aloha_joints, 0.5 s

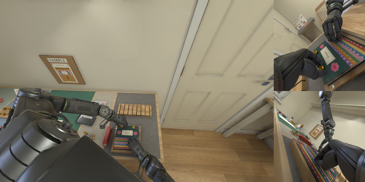R joints 11 9 -75 78 -24 6 37, 270 204 39, 17 62 -76, 20 73 65, 0, tips 8 35 102, 17 38 104, 3 42 107, -10 51 101, -23 40 92. L joints 17 75 -67 103 99 -19 -58, 335 305 50, 0 0 -100, -53 85 0, 14, tips 14 -25 105, 20 -51 105, 6 -52 106, -8 -34 54, -18 -33 49. Torso joints 867. Base. Head 33 46. Camera 118 45 739, 58 38 -72, 54 -84 0
[0.295, 1.307, -1.162, 1.802, 1.733, -0.323, -1.005, 0.17, 0.014, -0.025, 0.105, 0.020, -0.051, 0.105, 0.006, -0.052, 0.106, -0.008, -0.034, 0.054, -0.018, -0.033, 0.049, 0.192, 0.162, -1.309, 1.359, -0.419, 0.113, 0.639, 0.00, 0.008, 0.035, 0.102, 0.017, 0.038, 0.104, 0.003, 0.042, 0.107, -0.010, 0.051, 0.101, -0.023, 0.040, 0.092, 0.867, 0.000, 0.000, 0.000, 0.572, 0.802]

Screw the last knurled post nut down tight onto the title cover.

[-0.123, 1.264, -0.755, 1.924, 0.633, -0.304, 0.289, 0.22, 0.014, -0.023, 0.105, 0.020, -0.053, 0.105, 0.006, -0.055, 0.106, -0.008, -0.034, 0.053, -0.018, -0.033, 0.048, 0.193, 0.156, -1.308, 1.347, -0.419, 0.117, 0.639, 0.00, 0.008, 0.032, 0.102, 0.017, 0.037, 0.103, 0.004, 0.038, 0.105, -0.010, 0.051, 0.101, -0.023, 0.040, 0.092, 0.867, 0.000, 0.000, 0.000, 0.572, 0.802]
